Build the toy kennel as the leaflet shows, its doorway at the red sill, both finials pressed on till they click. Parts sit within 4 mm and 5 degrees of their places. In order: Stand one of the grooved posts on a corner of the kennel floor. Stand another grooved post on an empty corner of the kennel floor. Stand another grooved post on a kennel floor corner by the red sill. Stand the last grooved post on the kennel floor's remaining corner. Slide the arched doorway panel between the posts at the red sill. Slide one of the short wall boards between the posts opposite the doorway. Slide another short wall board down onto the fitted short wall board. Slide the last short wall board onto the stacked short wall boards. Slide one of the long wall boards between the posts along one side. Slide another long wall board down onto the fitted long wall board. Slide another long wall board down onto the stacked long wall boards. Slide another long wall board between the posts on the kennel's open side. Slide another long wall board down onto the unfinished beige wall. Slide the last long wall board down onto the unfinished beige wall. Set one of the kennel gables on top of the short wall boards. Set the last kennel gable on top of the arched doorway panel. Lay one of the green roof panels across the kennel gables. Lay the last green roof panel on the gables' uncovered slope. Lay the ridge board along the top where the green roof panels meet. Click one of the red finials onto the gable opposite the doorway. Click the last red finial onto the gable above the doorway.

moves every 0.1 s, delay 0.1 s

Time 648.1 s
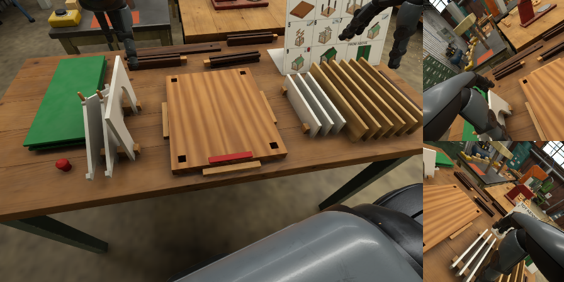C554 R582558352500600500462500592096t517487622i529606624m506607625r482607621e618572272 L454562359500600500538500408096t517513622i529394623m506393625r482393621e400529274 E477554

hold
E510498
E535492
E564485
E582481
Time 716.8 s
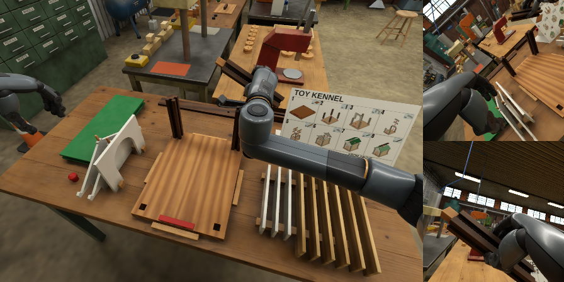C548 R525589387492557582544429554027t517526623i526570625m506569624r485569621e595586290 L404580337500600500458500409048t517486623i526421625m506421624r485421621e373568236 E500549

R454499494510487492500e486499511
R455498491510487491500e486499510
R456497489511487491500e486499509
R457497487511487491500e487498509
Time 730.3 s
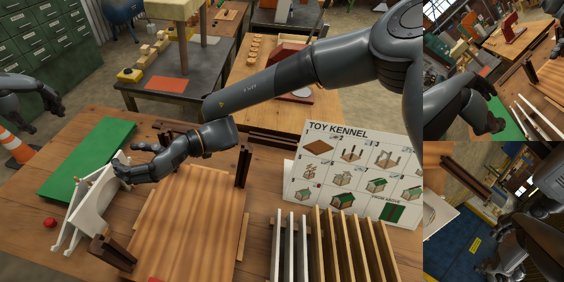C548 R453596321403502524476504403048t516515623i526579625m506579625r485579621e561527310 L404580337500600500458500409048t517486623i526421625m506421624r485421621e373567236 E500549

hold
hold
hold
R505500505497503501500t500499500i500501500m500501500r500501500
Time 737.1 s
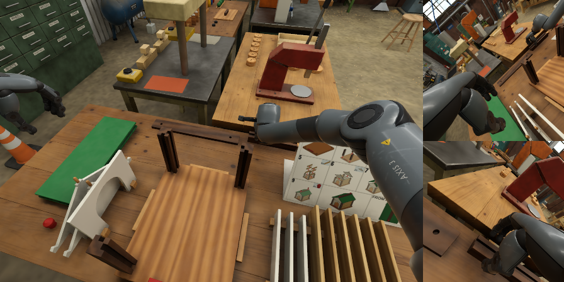C548 R550664406501600500526499596050t516514623i527580625m506580625r484580621e570567310 L404580337500600500458500409048t517486623i526421625m506421624r485421621e373567236 E500549

R499515500
R499511500
R500505500
hold
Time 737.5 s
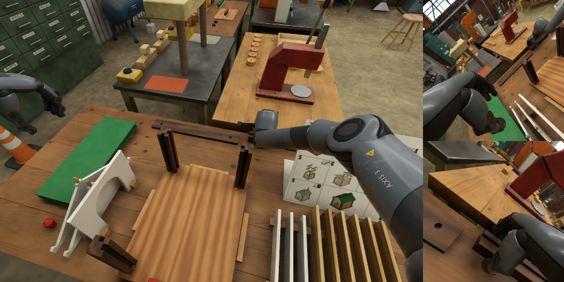C548 R550670406501600500526499596050t516514623i527580625m506580625r484580621e567572309 L404580337500600500458500409048t517486623i526421625m506421624r485421621e373567236 E500549

hold
hold
hold
R501500501
hold
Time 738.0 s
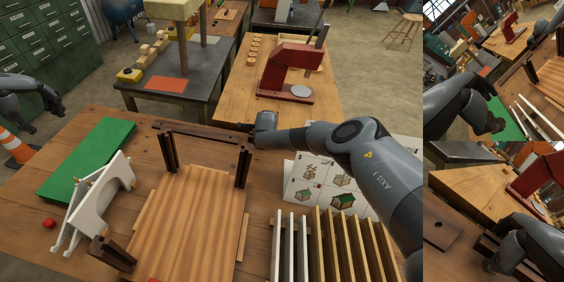C548 R550670406501600501526499596050t516514623i527580625m506580625r484580621e567572309 L404580337500600500458500409048t517486623i526421625m506421624r485421621e373567236 E500549

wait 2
Rt500505500i500495500m500495500r500495500
hold
Rt500505500i500495500m500495500r500495500
Rt500504500i499495500m500495500r500495500
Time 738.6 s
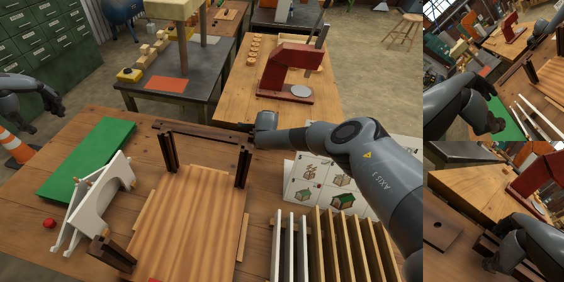C548 R550670406501600501526499596042t516518623i526576625m506576625r485576621e567572309 L404580337500600500458500409048t517486623i526421625m506421624r485421621e373567236 E500549

Rt500503500i499495500m500495500r500495500
Rt500503500i499495500m500495500r500495500
Rt500504500i499494500m500495500r500495500
Rt501500500i500499500m500499500r501495500
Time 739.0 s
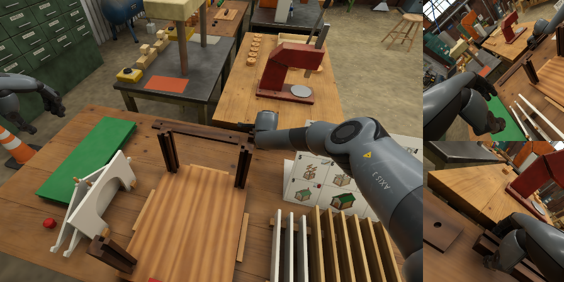C548 R550670406501600501526499596034t516521624i526570625m506571625r485570621e567572309 L404580337500600500458500409048t517486623i526421625m506421624r485421621e373567236 E500549

Rt502516496i499492497m500496498
Rt504533489i499483494m500492496r500496499
Rt505544482i498477492m500488496r500494498
Rt505541483r501493498
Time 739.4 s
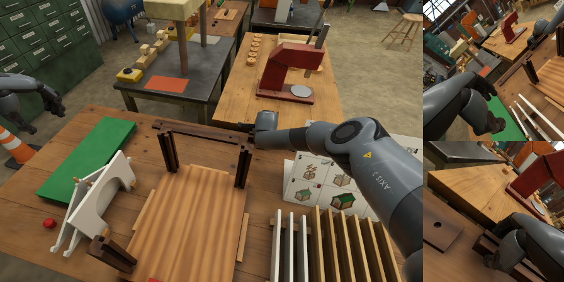C548 R550670406501600501526499597028t517523623i525567624m506568623r486568621e567572309 L404580337500600500458500409048t517486623i526421625m506421624r485421621e373567236 E500549

Rt505542482i498478492m500488496
Rr501492497
Rm500489497
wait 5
R500497500
R500490500
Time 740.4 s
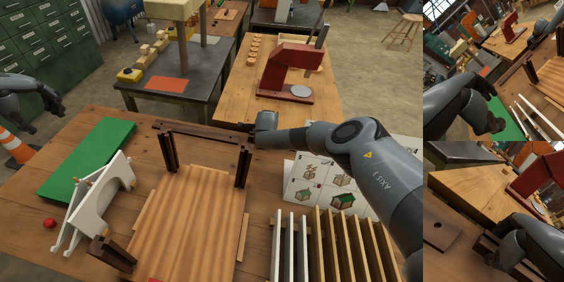C548 R550670406501600501526499596027t517524623i525567624m506568623r486568621e567572309 L404580337500600500458500409048t517486623i526421625m506421624r485421621e373567236 E500549

R500482501e507480504
R500476500
R500474499
R500477499
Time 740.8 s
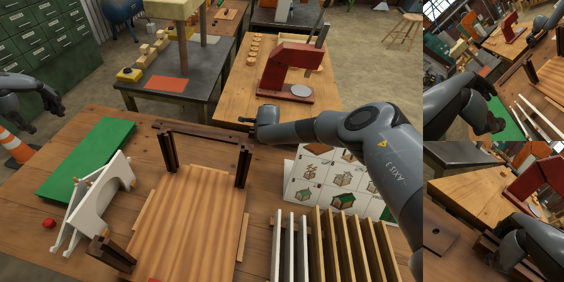C548 R550661406501600501526499596027t517524623i525567624m506568623r486568621e571563311 L404580337500600500458500409048t517486623i526421625m506421624r485421621e373567236 E500549

R500485500
R500494500
hold
hold
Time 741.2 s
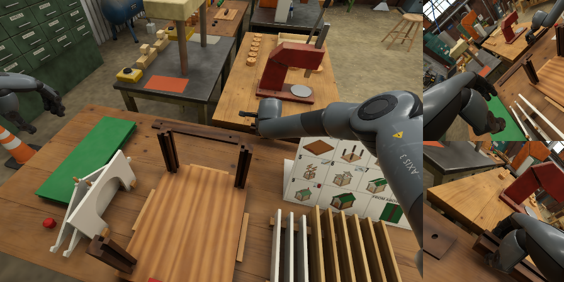C548 R550657406501600501526499596027t517524623i525567624m506568623r486568621e573560311 L404580337500600500458500409048t517486623i526421625m506421624r485421621e373567236 E500549

hold
hold
hold
R500499499
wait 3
R500497500 L500498499
R500491500e497491501 L500492500e500491500
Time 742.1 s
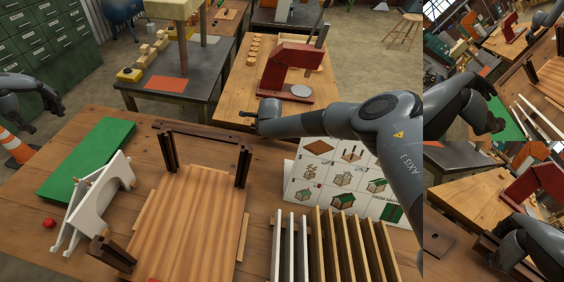C548 R550657406501600501526499596027t517524623i525567624m506568623r486568621e573559311 L404580337500600500458500409048t517486623i526421625m506421624r485421621e373567236 E500549

R500483499e497482501 L500483500e500482500
R500476499i498479493m500490498r501491497e498476500 L500476499e500476500
R500474498e500475500 L500473498e500476501
R500470499e502473500 L500471499e499475502
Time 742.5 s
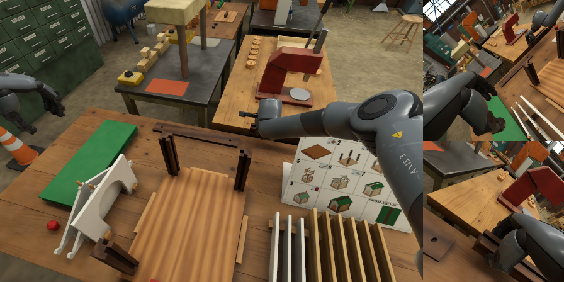C548 R550657406501600501526499596027t517524623i525567624m506568624r486568621e573558311 L404580337500600500458500409048t517486623i526421625m506421624r485421621e373566236 E500549

R500474500e501475500 L500475500e500476501
R500477500e499478500 L500478500e500477500
R500482500e497481500 L500483500e500479498
R500489500e496488500 L500490500e500485498
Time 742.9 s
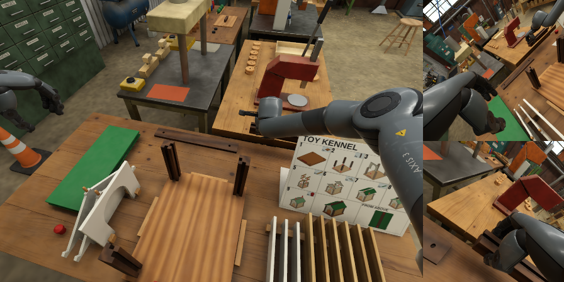C548 R550656406501600501526499596027t517524623i525567624m506568624r486568621e573558311 L404579337500600500458500409048t517486623i526421625m506421624r485421621e373566236 E500549

hold
hold
R501498500500501499500 L500499500
hold
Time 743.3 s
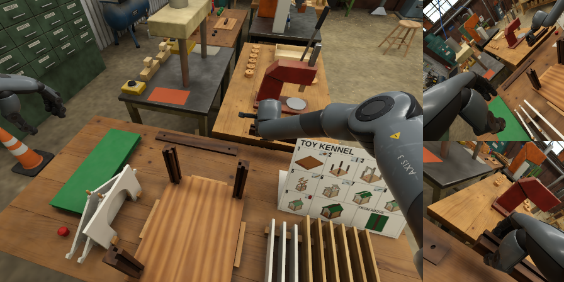C548 R550658406501600501527499596027t517524623i525567624m506568624r486568621e572560311 L404581337500600500458500409048t517486623i526421625m506421624r485421621e373568236 E500549

L500499499
E500508
R500499500 E500526
E500544
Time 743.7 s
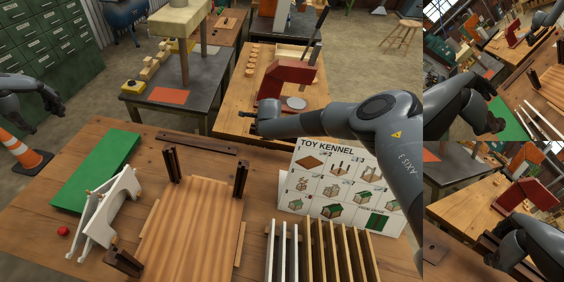C549 R550657406501600501527499596027t517524623i525567624m506568624r486568621e572559311 L404580338500600500458500409048t517486623i526421625m506421624r485421621e373567236 E500550

E500548
hold
hold
R500499499
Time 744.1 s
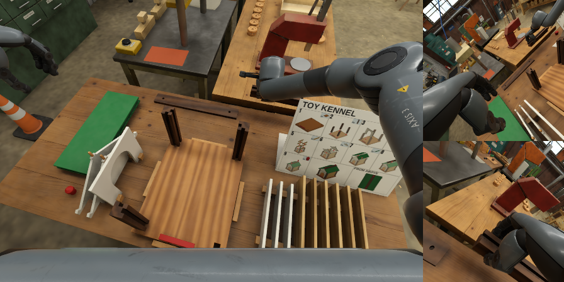C559 R550654408501600501527499596027t517524623i525567624m506568624r486568621e572557313 L404577340500600500458500409048t517486623i526421625m506421624r485421621e373564238 E500559

hold
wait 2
Rt504542481m500491498r501490496
R499495499499499500500
R497484498498497502500
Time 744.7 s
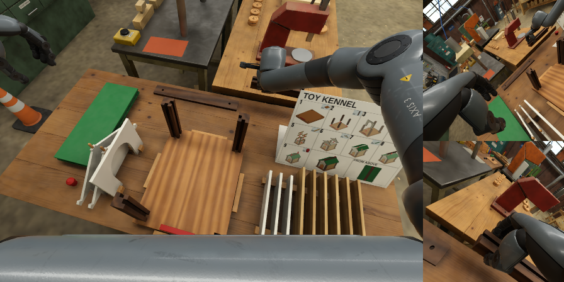C560 R550654408501600500527499596027t516524623i525567624m506568624r486568621e572556313 L404577340500600500458500409048t517486623i526421625m506421624r485421621e373564239 E500560

R495470497497495505500
R492458495495493507500
R490450493493492508500e514462495
R489445493493491509500e512462494
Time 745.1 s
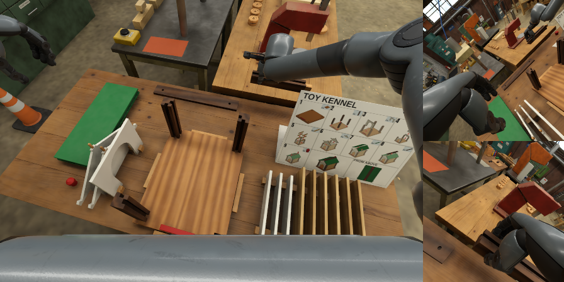C560 R547640407493600495519507598027t516524623i525567624m506568624r486568621e579543312 L404577340500600500458500409048t517486623i526421625m506421624r485421621e373564239 E500560

R488444493493491509500
R487445493493491509500
R487447490492490509500
R486450483492489510500
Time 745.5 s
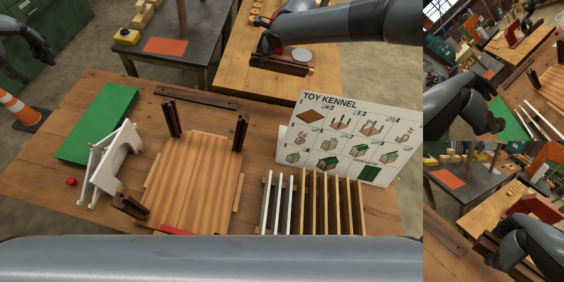C560 R542617404481597484505518598027t516524623i525567624m506568624r486568621e585533309 L404577340500600500458500409048t517486623i526421625m506421624r485421621e373564239 E500560

R484456475491489511500e515486489
R482465466491489511500e517488487
R479474458491489511500e519491486
R479486453492490510500e521495484
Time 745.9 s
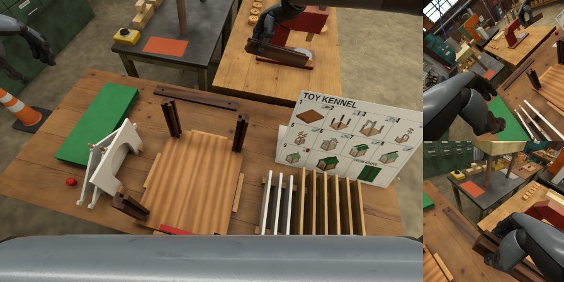C560 R535600391470590468486529595027t516524623i525566624m506568624r486568621e593528303 L404577340500600500458500409048t517486623i526421625m506421624r485421621e373564239 E500560

R480494451492490510500e520497484
R481499449492490509500e519500485
R481500448492491509500e518501485
R481502448492491509500e516502486
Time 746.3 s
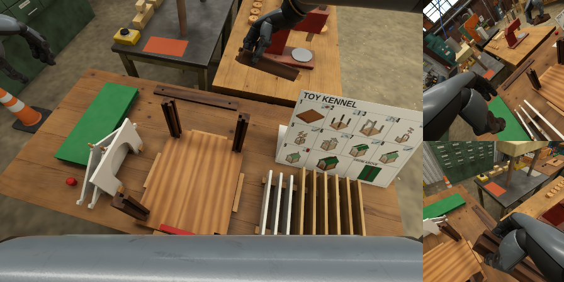C560 R526598370463581455468535588027t516524623i525566624m506568624r486568621e601527296 L404577340500600500458500409048t517486623i526421625m506421624r485421621e373564239 E500560

R480501448492491509500e514502487
R480501449493491509500e512504489
R480501449493491509500e511505490
R480502448492491509500e510506491
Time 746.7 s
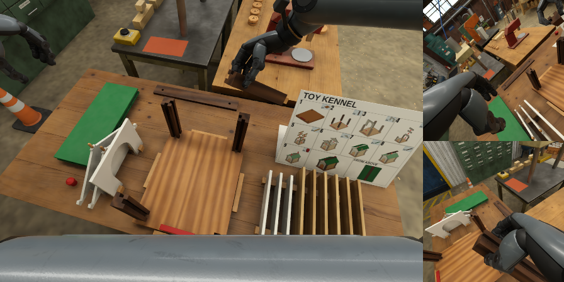C560 R517597348460571442452538579027t516524623i525566624m506568624r486568621e607528291 L404577340500600500458500409048t517486623i526421625m506421624r485421621e373564239 E500560

R481504448492491510500t506542481i499480493e508507493
R482507449493491510500
R483509449493491509500
R484512449493491509500
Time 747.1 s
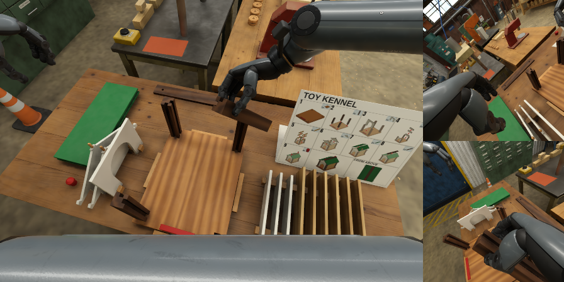C560 R509599325459558430437538568027t516524623i525567624m506568624r486568621e610532288 L404577340500600500458500409048t517486623i526421625m506421624r485421621e373564239 E500560

R485515450493491509500e503516501
R486518450493491509500e501518503
R487521451493491509500e499522505
R489523451493491509500e498528506
